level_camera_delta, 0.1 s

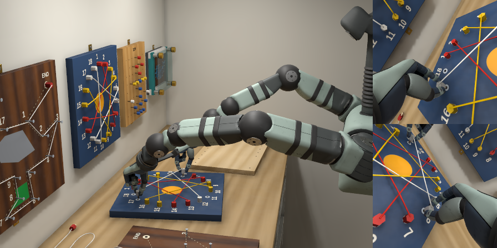R -17 613 1598, -4 100 -6, -100 -5 -9, 2, tips 12 28 105, 13 49 105, 6 38 53, -8 36 47. L -155 611 1408, 0 100 6, 81 3 -58, 3, tips 11 -27 104, 15 -47 106, 6 -38 53, -8 -35 47. Base. Camera 1482, 0 27 96, 100 1 0

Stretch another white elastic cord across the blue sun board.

R497504501500500500498t501514495i502487495m500500500r500500500 L498505500500500500497t503487495i501514494r500500500
